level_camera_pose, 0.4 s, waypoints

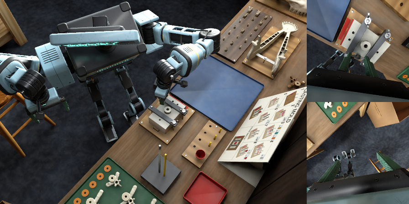R -412 923 510, 0 100 0, -89 0 -45, 110. L 33 1056 660, 0 100 1, -36 1 -93, 38. Base. Camera 1201, -1 85 52, 100 1 0
R397731377500600500411500455110 L508764415500600501464501407038 B500500500

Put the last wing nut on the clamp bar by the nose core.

L495767411500600500461500408000
